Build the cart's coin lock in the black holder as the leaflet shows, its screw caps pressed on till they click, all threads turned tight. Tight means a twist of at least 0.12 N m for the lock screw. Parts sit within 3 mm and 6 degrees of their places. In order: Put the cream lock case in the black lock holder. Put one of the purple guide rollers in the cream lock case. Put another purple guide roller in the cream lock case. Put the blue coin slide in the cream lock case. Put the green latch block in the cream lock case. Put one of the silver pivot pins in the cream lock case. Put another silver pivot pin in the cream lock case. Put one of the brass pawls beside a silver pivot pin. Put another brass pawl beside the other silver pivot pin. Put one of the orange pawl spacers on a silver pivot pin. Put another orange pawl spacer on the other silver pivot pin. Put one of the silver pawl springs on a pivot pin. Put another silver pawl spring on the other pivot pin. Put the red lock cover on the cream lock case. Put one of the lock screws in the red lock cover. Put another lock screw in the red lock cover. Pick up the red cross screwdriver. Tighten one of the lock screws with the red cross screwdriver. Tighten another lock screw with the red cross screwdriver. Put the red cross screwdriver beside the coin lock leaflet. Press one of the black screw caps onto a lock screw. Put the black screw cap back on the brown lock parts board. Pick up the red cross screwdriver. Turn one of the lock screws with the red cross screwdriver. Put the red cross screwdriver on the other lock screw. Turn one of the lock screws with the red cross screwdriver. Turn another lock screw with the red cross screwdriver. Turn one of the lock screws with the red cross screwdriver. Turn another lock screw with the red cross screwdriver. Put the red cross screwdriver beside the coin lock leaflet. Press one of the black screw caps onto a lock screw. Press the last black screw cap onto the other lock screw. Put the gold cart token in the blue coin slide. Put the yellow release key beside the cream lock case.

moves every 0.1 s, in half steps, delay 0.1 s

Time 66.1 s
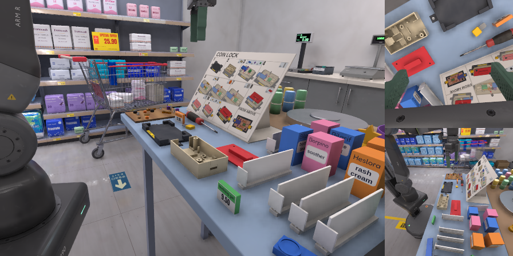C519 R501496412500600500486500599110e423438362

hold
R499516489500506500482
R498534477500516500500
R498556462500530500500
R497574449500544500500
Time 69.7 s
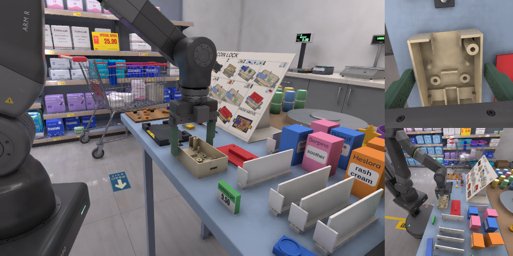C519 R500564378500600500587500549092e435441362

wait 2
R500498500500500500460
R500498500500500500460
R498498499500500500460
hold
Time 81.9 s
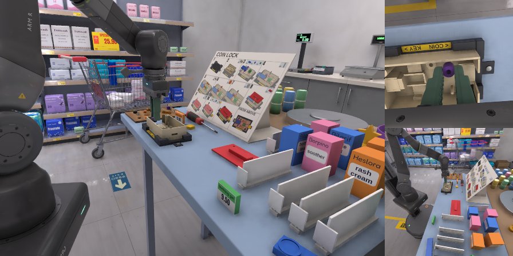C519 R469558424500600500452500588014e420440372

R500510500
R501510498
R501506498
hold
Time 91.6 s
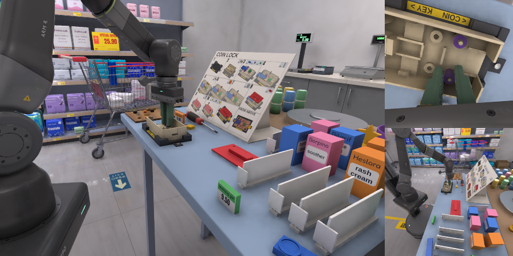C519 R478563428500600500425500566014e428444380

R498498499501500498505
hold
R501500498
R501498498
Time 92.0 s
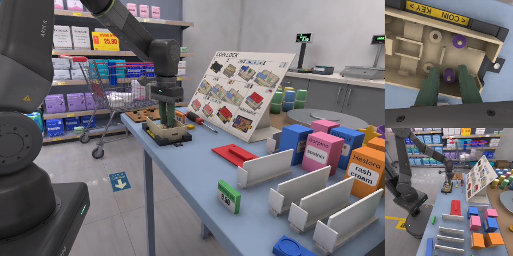C519 R478563429501600500425501566024e427444380

R501484498
R499468498
R499460498
R499464498
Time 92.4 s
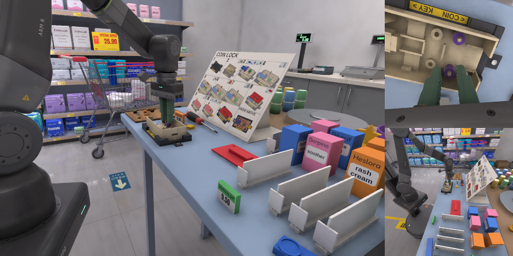C519 R478558429501600500425501566019e425442377

R501478498
hold
hold
hold
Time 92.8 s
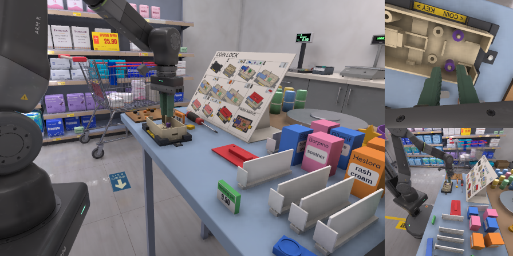C519 R478555429501600500425501566019e425442376

R503484490502500501540
R508468477502502501540
R519466451500502500540
R532474428500500500540
R541486410500502500540
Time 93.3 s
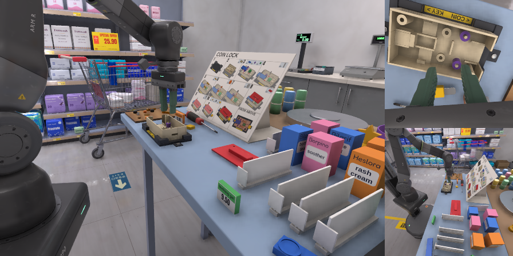C519 R481550422500600500425500566053e423440369

R545494400500502500536
R548498399498502499500
R548500399498502499500
R546500398
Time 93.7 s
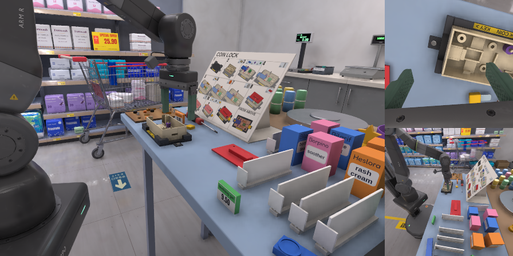C519 R491549401500600500426500567096e424439362

R546500398500502500500
R546500398500504500500
R548500399498504499500
R548498399
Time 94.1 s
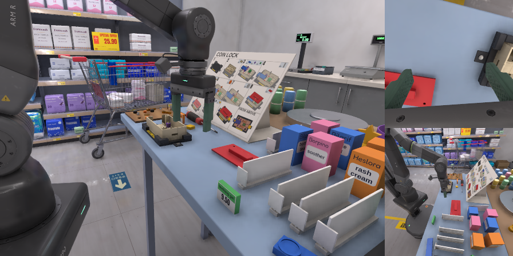C519 R501549380499600501427499569096e428439357

R548498399499502498500
R546500398499504498500
R548500399498504499500
R548500399
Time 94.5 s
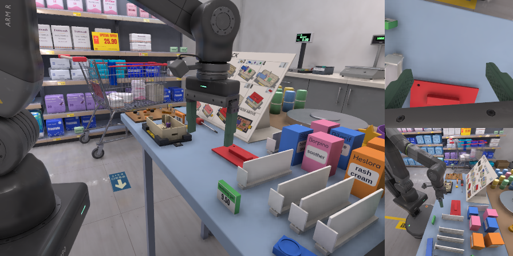C519 R511549358500600501429500570096e434440353

R548500399498502499500
R546500400498504499500
R546500400
R547500401500502500500
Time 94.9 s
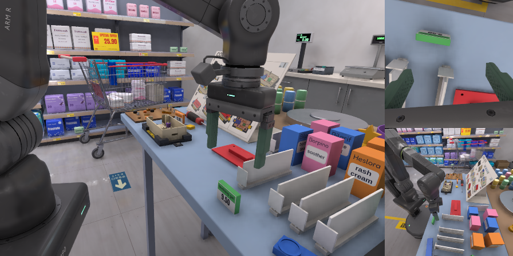C519 R521549337500600500430500572096e444443348

R547498401501502498500
R546500400
R543502402498502499500
R540514411
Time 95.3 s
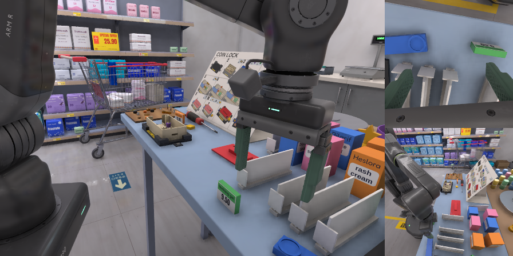C519 R531549316500600501431499573096e454448339

R532526426498502499500
R521534454
R510534480
R502520494
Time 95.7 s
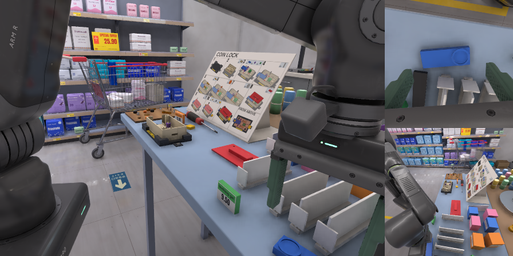C519 R538555302500600500432500573096e463453334

R498506499
hold
hold
hold
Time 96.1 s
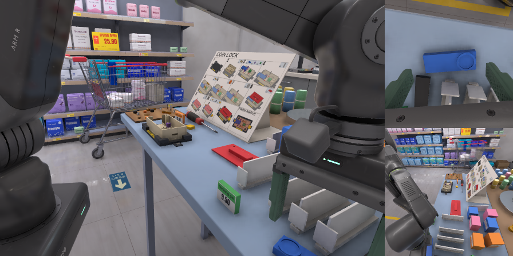C519 R538557302500600500432500573096e463453334

hold
R497498503
R497498505
hold
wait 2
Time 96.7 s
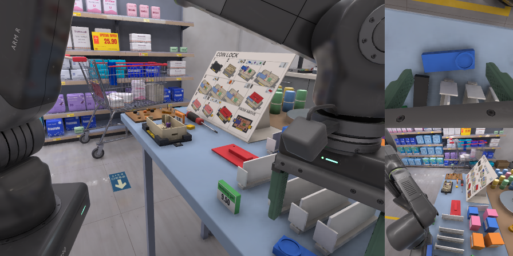C519 R538557302500600500432500573096e463453334

R499510502
R499522502
R499536502
R498540501
R498534501500502500500
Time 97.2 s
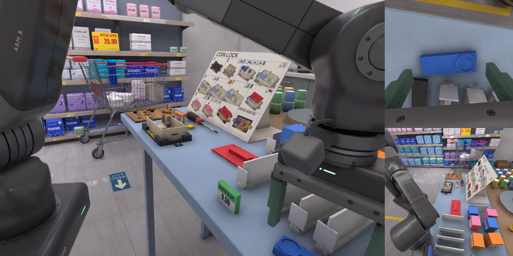C519 R538562302500600500432500573096e466455334

R499522502
R498512501
hold
hold
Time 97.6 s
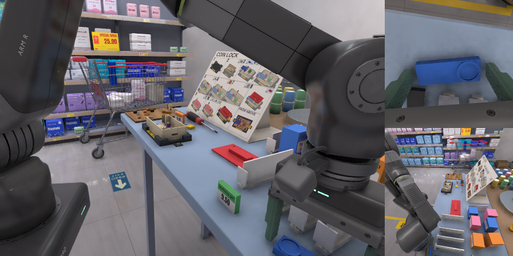C519 R538567303500600500433500574096e467456333

hold
R498498501500500500460
R498498501500500500460
R499498502500500500460
hold
R498498501500500500460
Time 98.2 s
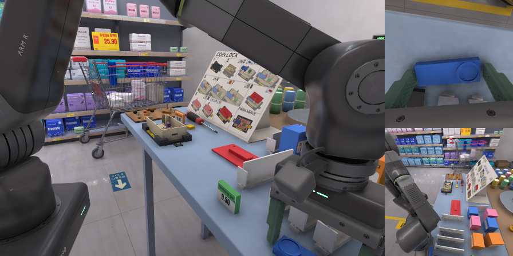C519 R538567303500600500433500574083e468456333

R498498499500500500490
R498488499500500500490
R498470501501500498490
R494446509
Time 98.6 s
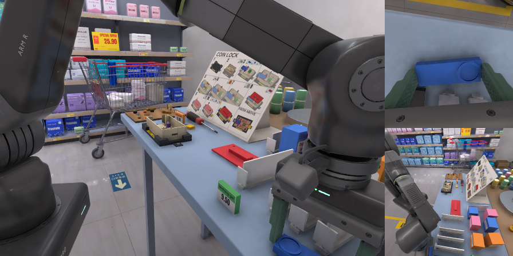C519 R538564302500600500433500574083e466455334

R489424518500502500500
R482422535
R471438552500502500500
R462460573500504500500
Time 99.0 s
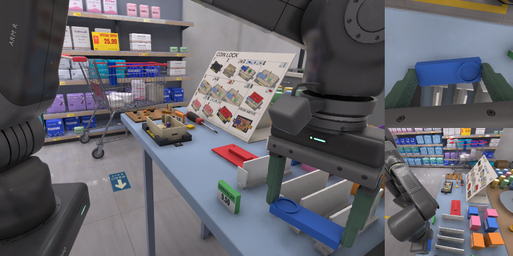C519 R534550309500600500434500575083e457449338

R454480587
R450494594500504500500
R449498596500504500500
R449498596500506500500
